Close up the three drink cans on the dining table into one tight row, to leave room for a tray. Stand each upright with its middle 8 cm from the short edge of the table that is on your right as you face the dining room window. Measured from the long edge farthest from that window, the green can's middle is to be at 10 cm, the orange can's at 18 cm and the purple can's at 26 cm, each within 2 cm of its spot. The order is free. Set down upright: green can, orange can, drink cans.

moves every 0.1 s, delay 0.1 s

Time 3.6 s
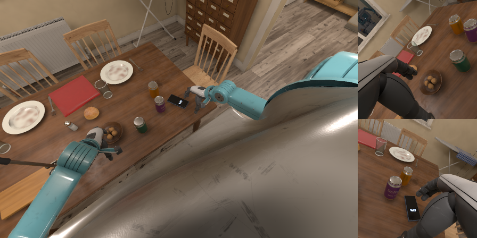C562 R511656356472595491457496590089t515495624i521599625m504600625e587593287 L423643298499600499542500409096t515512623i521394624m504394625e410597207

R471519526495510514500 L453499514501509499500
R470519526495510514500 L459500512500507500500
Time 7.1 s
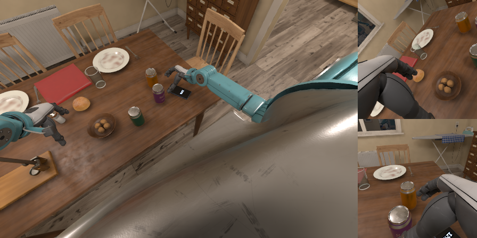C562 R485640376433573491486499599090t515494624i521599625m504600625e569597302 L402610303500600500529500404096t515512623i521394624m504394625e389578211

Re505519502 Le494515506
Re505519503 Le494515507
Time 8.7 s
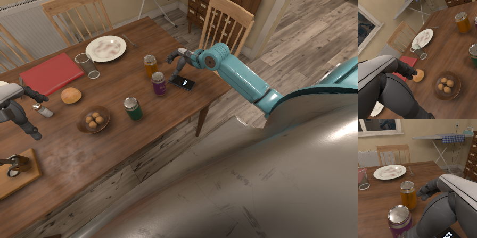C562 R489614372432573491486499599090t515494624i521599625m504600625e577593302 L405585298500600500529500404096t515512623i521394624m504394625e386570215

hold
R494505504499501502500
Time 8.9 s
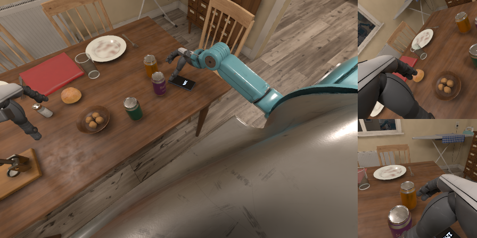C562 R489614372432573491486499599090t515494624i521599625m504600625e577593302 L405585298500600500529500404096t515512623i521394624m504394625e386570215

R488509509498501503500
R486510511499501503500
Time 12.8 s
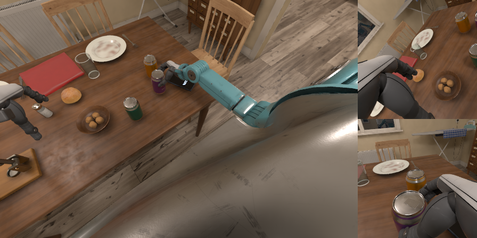C562 R476631376430571493490500599060t515508625i522583626m504582625e562599301 L405585298500600500529500404096t515512623i521394624m504394625e386570215

R526477529500514500500
R529485533500517500500
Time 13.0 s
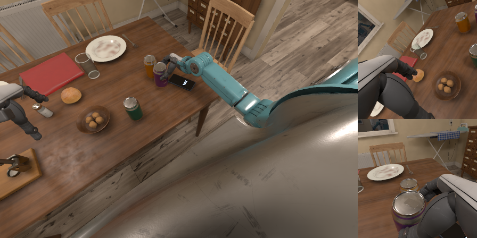C562 R480624381429571497496500600060t515508625i522583626m504582625e563598303 L405585298500600500529500404096t515512623i521394624m504394625e386570215

R530491534500519500500
R531495535500519500500
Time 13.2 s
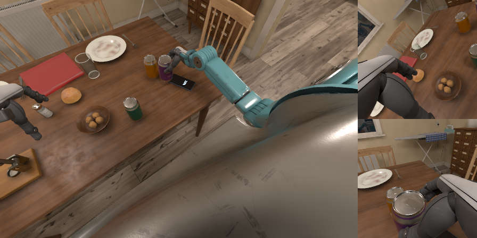C562 R486621388429571506508500600060t515508625i522583626m504582625e562598303 L405585298500600500529500404096t515512623i521394624m504394625e386570215

R532498536500519500500
R532500536500519499500
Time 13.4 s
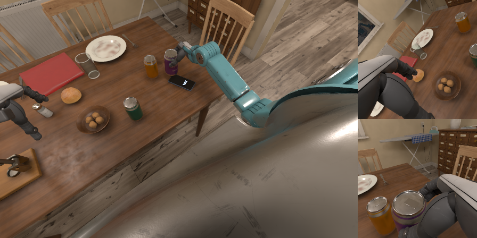C562 R493619396431570515522500598060t515508625i522583626m504582625e560598303 L405585298500600500529500404096t515512623i521394624m504394625e386570215

R531500536500519499500e487497510
R530502535500519500500
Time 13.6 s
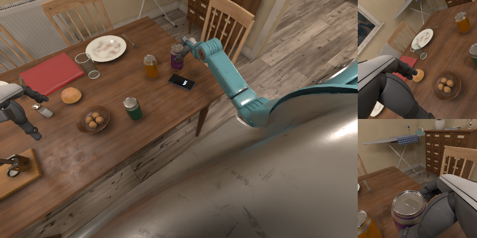C562 R500619404433571524535501594060t515508625i522583626m504582625e557598305 L405585298500600500529500404096t515512623i521394624m504394625e386570215

R531504535500519500500
R528508532501516499500
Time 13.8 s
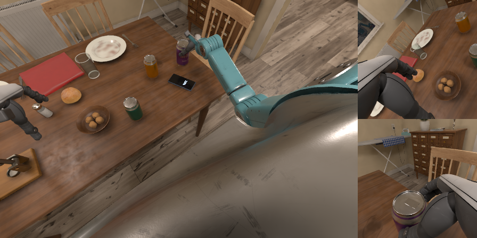C562 R507619412437571533547501588060t515508625i522583626m504582625e554597308 L405585298500600500529500404096t515512623i521394624m504394625e386570215

R523515527501511499500
R515519518500506500500
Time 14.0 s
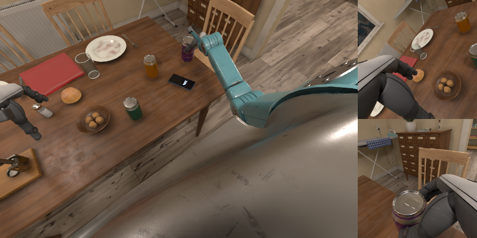C562 R513621419442571541558501582060t515508625i522583626m504582625e551596310 L405585298500600500529500404096t515512623i521394624m504394625e386570215

R507519509
R502513503
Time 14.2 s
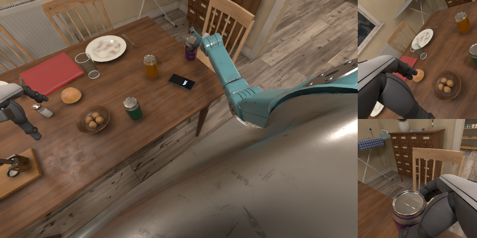C562 R517625423444571543562501579060t515508625i522583626m504582625e549594313 L405585298500600500529500404096t515512623i521394624m504394625e386570215

R500507500
hold
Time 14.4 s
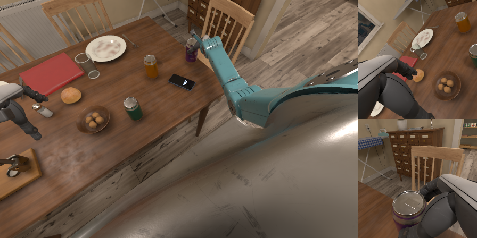C562 R517628424444571543562501579060t515508625i522583626m504582625e549594313 L405585298500600500529500404096t515512623i521394624m504394625e386570215

hold
hold
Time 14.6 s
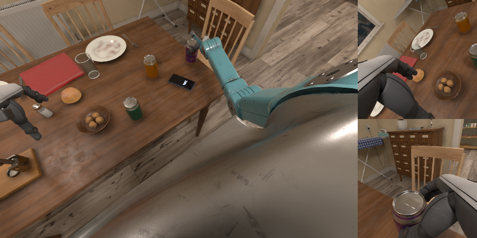C562 R517629424444571544562501578060t515508625i522583626m504582625e549594313 L405585298500600500529500404096t515512623i521394624m504394625e386570215

R500507500
R500514500
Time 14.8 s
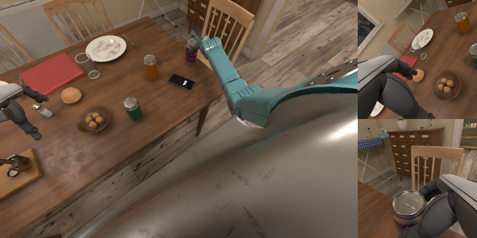C562 R517629424444571544562501578060t515508625i522583626m504582625e549594313 L405585298500600500529500404096t515512623i521394624m504394625e386570215

R500516500
R500514500
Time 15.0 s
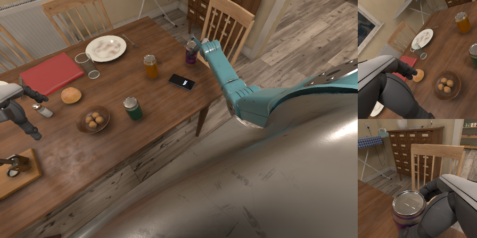C562 R517632424444571543562501579060t515508625i522583626m504582625e548594313 L405585298500600500529500404096t515512623i521394624m504394625e386570215

R500511500
R500508500
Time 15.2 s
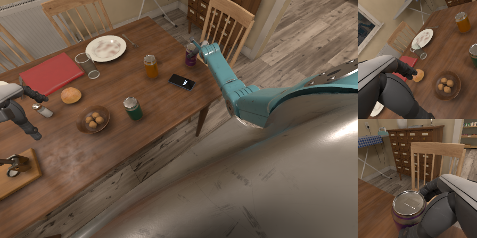C562 R517635424444571543562501579060t515508625i522583626m504582625e547594313 L405585298500600500529500404096t515512623i521394624m504394625e386570215

hold
Rt502511500i499493500
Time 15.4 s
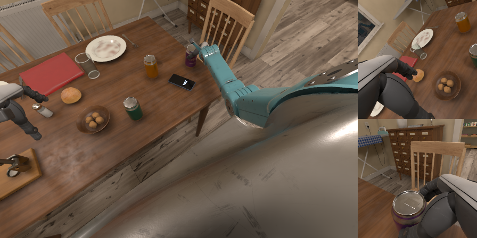C562 R517637424444571544562501578060t515508625i522583626m504582625e547594314 L405585298500600500529500404096t515512623i521394624m504394625e386570215

hold
hold
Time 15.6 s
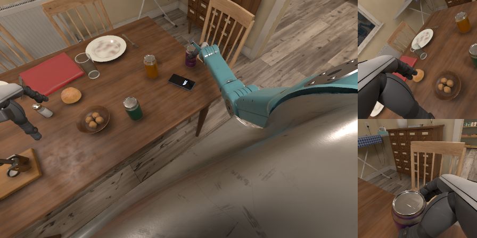C562 R517637424444571544562501578060t516508625i521583626m504582625e547594314 L405585298500600500529500404096t515512623i521394624m504394625e386570215

Rt500506500i500497500m500498500
Rt499500500i501500500m501500500
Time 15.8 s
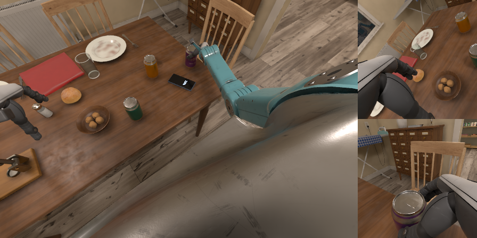C562 R517637424444571544562501578060t516508625i521583626m504582625e547594314 L405585298500600500529500404096t515512623i521394624m504394625e386570215

R500499501t499499500i500501500m500501500
Rt499498500i500501500m500502500
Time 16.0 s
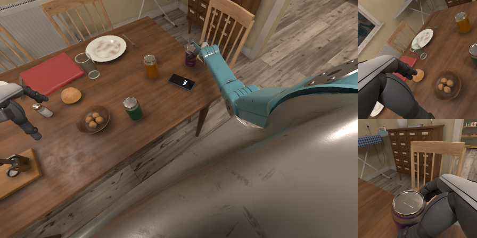C562 R517637424444571544562501578062t516507625i522584626m504583625e547594314 L405585298500600500529500404096t515512623i521394624m504394625e386570215

R500499500t500498500i500502500m500502500
Rt500498500i500503500m500503500
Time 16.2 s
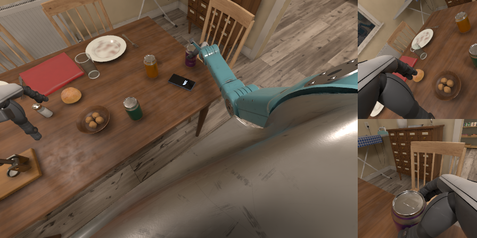C562 R517636424444571544562501578064t515505625i521585626m504584625e547594314 L405585298500600500529500404096t515512623i521394624m504394625e386570215

Rt500492500i500509500m500510500
Rt500488500i500513500m500515500
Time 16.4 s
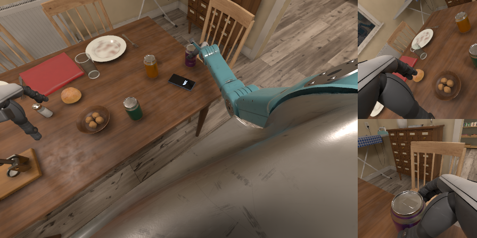C562 R517636424444571544562501578067t515504625i521587626m504586625e547594314 L405585298500600500529500404096t515512623i521394624m504394625e386570215

R500500500t500492500m500512500
R500499500
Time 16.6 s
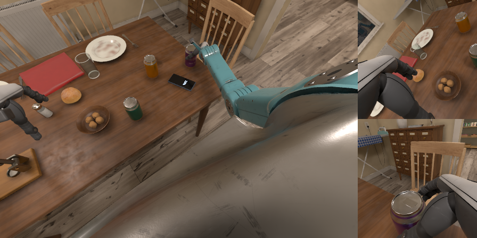C562 R517636424444571544562501578086t515495625i521597626m504596626e547594314 L405585298500600500529500404096t515512623i521394624m504394625e386570215

R502492498
R505483496
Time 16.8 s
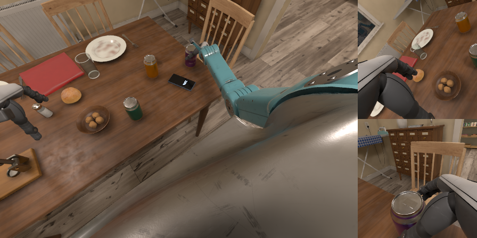C562 R517636424444571544562501578089t515495625i521599626m504599625e547594314 L405585298500600500529500404096t515512623i521394624m504394625e386570215

R509472494
R509464492e519503494
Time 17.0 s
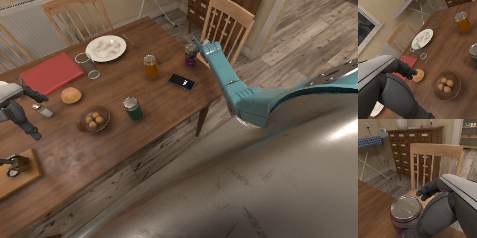C562 R519631423444571544562501578089t515495625i521599626m504599625e548594312 L405585298500600500529500404096t515512623i521394624m504394625e386570215

R500461488
R486464484
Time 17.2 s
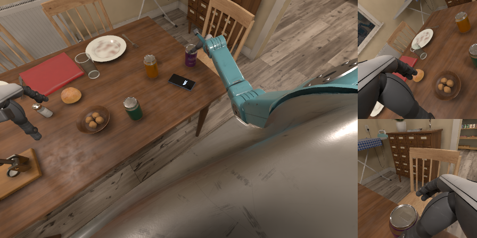C562 R521623421444571544562500578090t515495625i521599626m504599625e552595311 L405585298500600500529500404096t515512623i521394624m504394625e386570215

R471475481
R460487481
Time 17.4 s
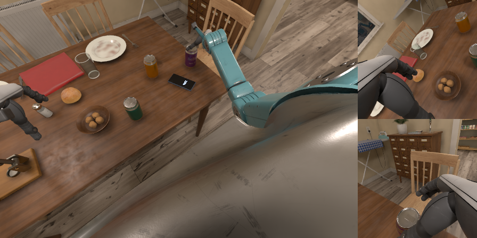C562 R517616417444571544562500578090t515495625i521599626m504599625e553596309 L405585298500600500529500404096t515512623i521394624m504394625e386570215

R454495482
R452498483
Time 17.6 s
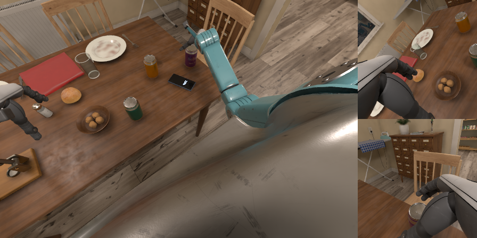C562 R508614413444571544562501578090t515495625i521599626m504599625e548598307 L405585298500600500529500404096t515512623i521394624m504394625e386570215

R452500483e477501495
R452500483501500499500e488498502
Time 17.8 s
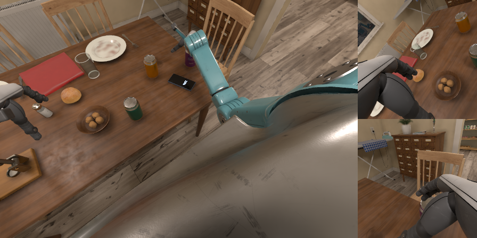C562 R497614410444571544562501578090t515495625i521599626m504599625e541599305 L405585298500600500529500404096t515512623i521394624m504394625e386570215

R454502483e491496505
R455502483e490495507
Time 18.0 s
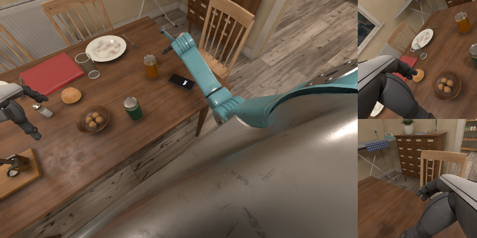C562 R487614406445571544562499578090t515495625i521599626m504599625e538598306 L405585298500600500529500404096t515512623i521394624m504394625e386570215

R459505485e492494508
R467509488e492495507
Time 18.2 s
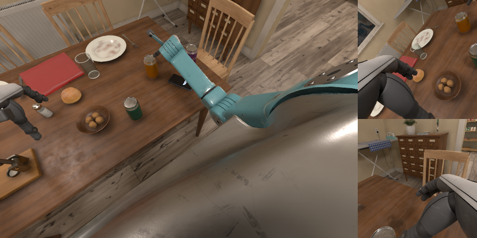C562 R478614402445571545562499578090t515495625i521599626m504599625e536597307 L405585298500600500529500404096t515512623i521394624m504394625e386570215

R479511492e495496505
R487511495e500497504
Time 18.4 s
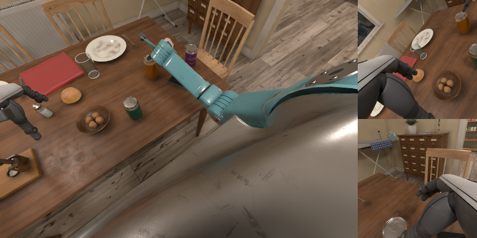C562 R471616400445571545562499578090t515495625i521599626m504599625e534596309 L405585298500600500529500404096t515512623i521394624m504394625e386570215

R495507498e502498504
hold
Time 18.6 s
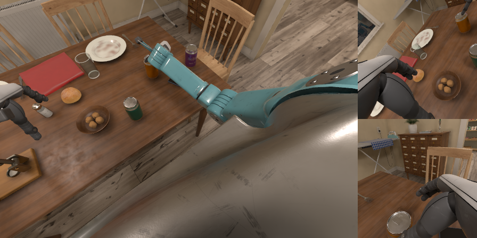C562 R469619399445571544562499578090t515495625i521599626m504599625e534595309 L405585298500600500529500404096t515512623i521394624m504394625e386570215

R500500500
R500500500
R500501500t500501500i500499500m500498500
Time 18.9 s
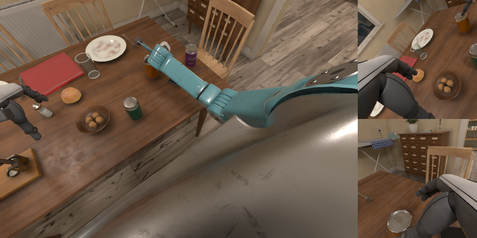C562 R469619399445571544562499578090t515495625i521599626m504599625e534595310 L405585298500600500529500404096t515512623i521394624m504394625e386570215

R497507502t500502500m500499500
R494514504t500511502i499493501m500496500
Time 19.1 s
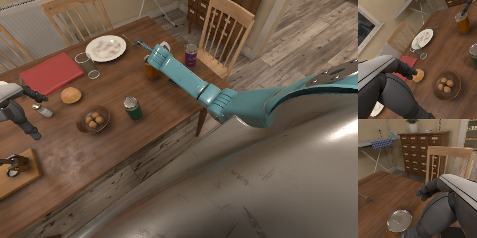C562 R469619399445571544562499578088t515495625i521598626m504598625e534595310 L405585298500600500529500404096t515512623i521394624m504394625e386570215

R491522506500499501500t499500500i499500500m500499500
R489528507t500508501i500495501m500496500e492492509
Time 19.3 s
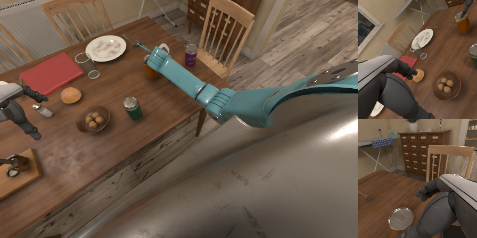C562 R468623401445571544562499578081t515500626i521595626m504597625e533595310 L405585298500600500529500404096t515512623i521394624m504394625e386570215

R490528507t500495499i500502499m500501500e491490511
R492524507t500501500i500499500m500499500
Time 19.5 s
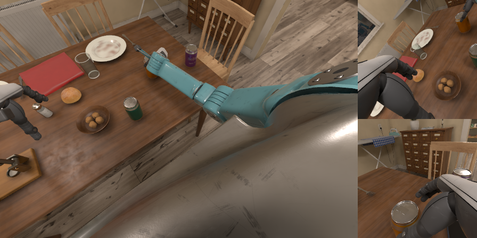C562 R465629402444570544561500579078t515502626i521595627m504595625e531594311 L405585298500600500529500404096t515512623i521394624m504394625e386570215

R493519505499500500500t500495499i500503499m500502500
R495512504t500497499
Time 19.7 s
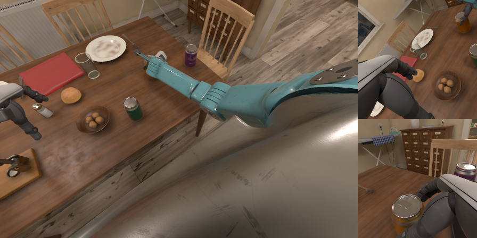C562 R463634403444570544561500579081t515500626i521595626m504596625e528592313 L405585298500600500529500404096t515512623i521394624m504394625e386570215

R497507502
R499502500
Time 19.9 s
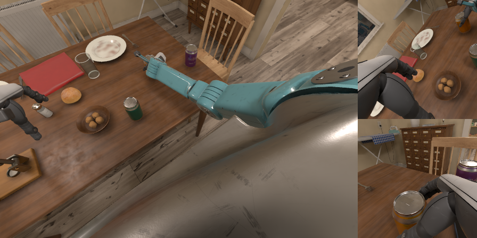C562 R463636404444571543562500579084t515497625i521597626m504597625e526590314 L405585298500600500529500404096t515512623i521394624m504394625e386570215

hold
hold
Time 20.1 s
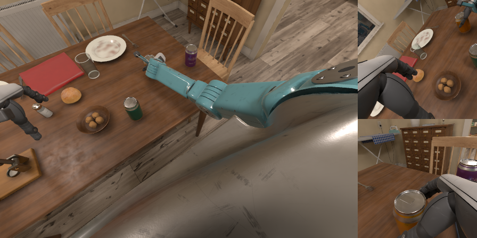C562 R462637404444571543562500579085t515497625i521597626m504597625e525590314 L405585298500600500529500404096t515512623i521394624m504394625e386570215

Rt500501500i500498500m500498500
Rt500507500i500493500m500492500
Rt500511500i500489500m500488500
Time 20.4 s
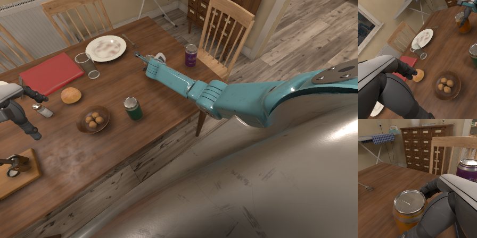C562 R462637404444571543562500579084t515497625i521596626m504596625e525590314 L405585298500600500529500404096t515512623i521394624m504394625e386570215

Rt500511500i500489500m500488500
Rt500510500i500489500m500488500
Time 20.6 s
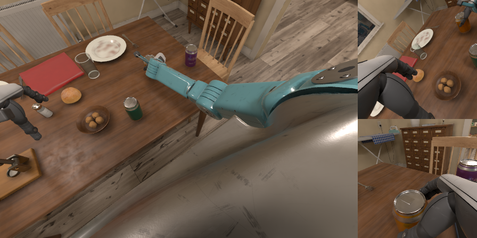C562 R462637404444571543562500579068t515505625i521588626m504588625e525590314 L405585298500600500529500404096t515512623i521394624m504394625e386570215

Rt500510500i500501500m500495500
Rt500504500i500498500m500499500
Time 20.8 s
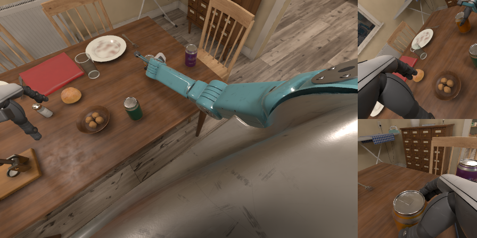C562 R463637404444571543562500579062t515507625i521585626m504583626e525590314 L405585298500600500529500404096t515512623i521394624m504394625e386570215

Rt501518498i500489499m500496498
Rt502530495i500479497m500490497
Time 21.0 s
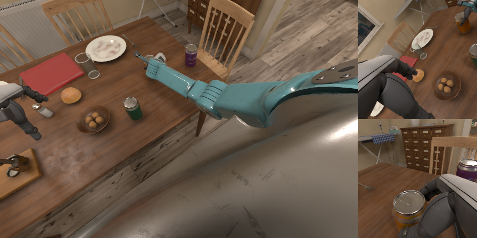C562 R462637404444571543562500579062t515508625i521586626m504584626e525590314 L405585298500600500529500404096t515512623i521394624m504394625e386570215

Rt502535494i499477497m500488498
Rt502537492i499475496m500485498
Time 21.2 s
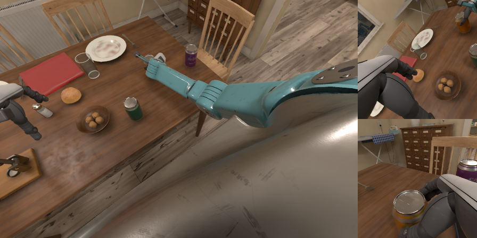C562 R462637404444571543562500579059t515510625i521584625m504583625e525590314 L405585298500600500529500404096t515512623i521394624m504394625e386570215

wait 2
Rm501486497
hold
R500499500
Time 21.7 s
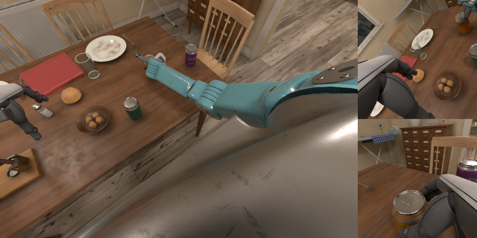C562 R462637404444571543562500579059t515510625i521584625m503583625e525590314 L405585298500600500529500404096t515512623i521394624m504394625e386570215

R500491500
R500480500
